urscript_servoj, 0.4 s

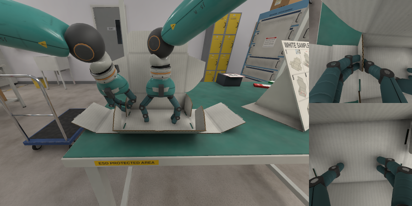R joints 110 24 -113 68 -66 59 -33, 534 -21 18, 1 -2 -100, 0 -100 2, 78, tips 0 -48 144, 12 46 146, -12 47 146. L joints 85 52 -81 100 -127 58 -13, 573 105 47, 49 -15 -86, -7 -99 13, 0, tips 0 7 145, 12 -6 143, -12 -7 147. Torso joints 461. Base. Head 0 26. Camera 196 0 240, 90 0 -43, 0 -100 0
servoj([1.9132, 0.4248, -1.9748, 1.1797, -1.1533, 1.0214, -0.5715]) # right
rq_move(98) # right
set_thumb([0.000, -0.048, 0.144]) # right
set_index([0.012, 0.046, 0.146]) # right
set_middle([-0.012, 0.047, 0.146]) # right
servoj([1.4783, 0.9003, -1.4194, 1.7524, -2.2103, 1.0144, -0.2204]) # left
rq_move(255) # left
set_thumb([0.000, 0.007, 0.145]) # left
set_index([0.012, -0.006, 0.143]) # left
set_middle([-0.012, -0.007, 0.147]) # left
set_torso([0.461])
set_base([0.000, 0.000, 0.0000])
set_head([-0.0013, 0.4498])

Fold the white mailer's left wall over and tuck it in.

servoj([2.0101, 0.5471, -1.9487, 1.3406, -1.1464, 1.0446, -0.5306]) # right
rq_move(255) # right
set_thumb([0.000, -0.002, 0.134]) # right
set_index([0.012, 0.007, 0.139]) # right
set_middle([-0.012, 0.008, 0.139]) # right
servoj([1.4759, 0.8914, -1.4258, 1.7299, -2.1866, 1.0090, -0.2428]) # left
set_thumb([0.000, -0.023, 0.125]) # left
set_index([0.012, 0.015, 0.133]) # left
set_middle([-0.012, 0.020, 0.131]) # left
set_torso([0.460])
